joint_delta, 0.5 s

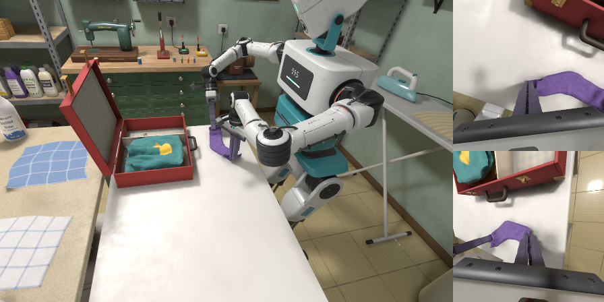R joints 61 72 -77 114 102 -60 44, 385 -211 40, 1 53 -85, -19 -83 -52, 4. L joints 79 15 -94 109 -102 88 123, 345 4 32, 0 1 -100, 48 -88 -1, 3. Torso joints 344. Base. Camera 618 729 681, -24 -74 -63, -96 26 7

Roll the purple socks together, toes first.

R500501500500501501500496 L504420493384547548466501 B500500500
